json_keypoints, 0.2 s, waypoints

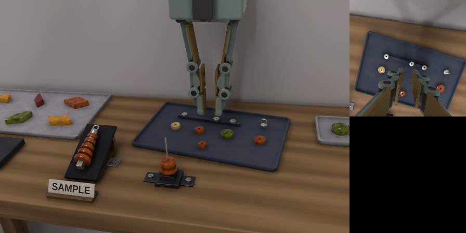R 757 -425 916, -2 1 -100, 0 -100 -1, 20. Camera 129 -532 1256, 83 24 -50, 23 -97 -7
{"arm": {"points": [758.7, -426.3, 1035.8, 756.8, -405.5, 915.9, 756.7, -445.5, 915.6]}}

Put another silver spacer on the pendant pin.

{"arm": {"points": [776.5, -431.5, 1025.8, 776.5, -411.5, 905.8, 776.5, -451.5, 905.8]}}
